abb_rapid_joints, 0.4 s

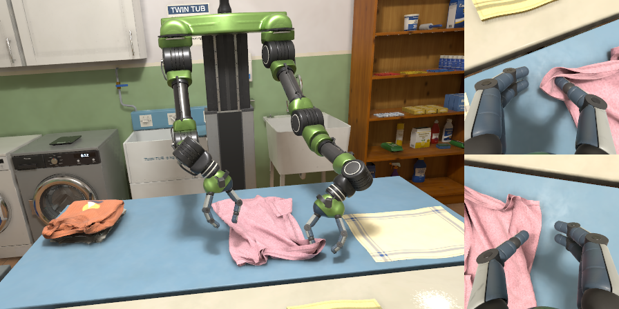R joints -5 26 81 43 -90 79, 693 -83 961, 40 10 -91, 24 -97 0, 41, tips 0 -29 145, 12 28 147, -12 28 146. L joints 10 43 37 53 -85 29, 774 198 893, 55 -30 -78, -48 -88 0, 41, tips 0 30 145, 12 -28 146, -12 -28 146. Torso joints 678. Base. Camera 1586 -109 1458, -95 6 -31, 9 99 -6
T_ROB_R: MoveAbsJ [-4.8,26.5,80.8,43.5,-90.2,78.7], vmax, fine, tool0;
T_ROB_R: g_MoveTo 40.6;
T_ROB_R: Set_thumb [0.0,-29.4,145.3];
T_ROB_R: Set_index [11.5,28.3,146.6];
T_ROB_R: Set_middle [-11.5,28.2,146.4];
T_ROB_L: MoveAbsJ [9.9,42.7,36.7,53.4,-85.1,29.3], vmax, fine, tool0;
T_ROB_L: g_MoveTo 40.8;
T_ROB_L: Set_thumb [0.0,29.6,145.2];
T_ROB_L: Set_index [11.5,-28.3,146.4];
T_ROB_L: Set_middle [-11.5,-28.2,146.4];
Set_torso [677.8];
Set_base [0.0,0.0,0.0];

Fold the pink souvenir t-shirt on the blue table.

T_ROB_R: g_MoveTo 40.3;
T_ROB_R: Set_thumb [0.0,-29.3,145.4];
T_ROB_R: Set_index [11.5,28.1,146.6];
T_ROB_R: Set_middle [-11.5,28.1,146.4];
T_ROB_L: g_MoveTo 40.4;
T_ROB_L: Set_thumb [0.0,29.4,145.1];
T_ROB_L: Set_index [11.5,-28.2,146.5];
T_ROB_L: Set_middle [-11.5,-28.0,146.4];
Set_base [6.9,5.1,-0.1];
